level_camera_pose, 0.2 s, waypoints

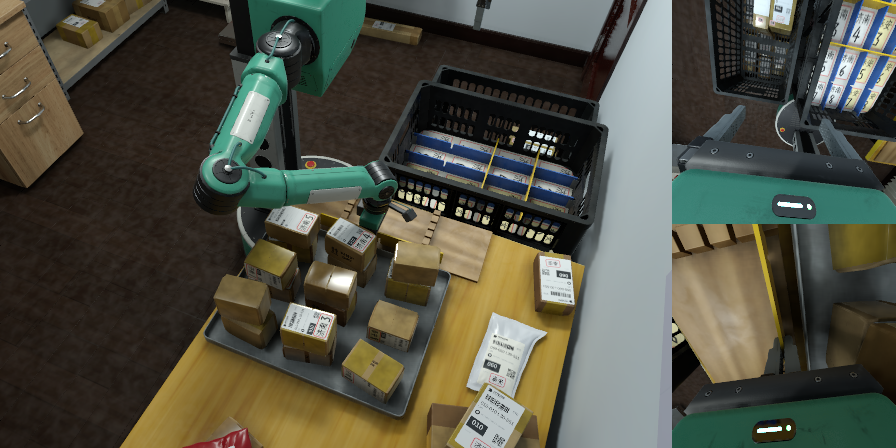R 94 1130 843, -1 100 0, -39 0 -92, 3. L 427 870 1454, 0 100 0, -39 1 -92, 110. Base. Camera 1916, 0 79 61, 100 0 0
R524782461499600500461500408003 L607717613500600500461501408110 B500500500

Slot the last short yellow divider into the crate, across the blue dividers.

R523779461499600500461500408000 L607717613500600500461500408110
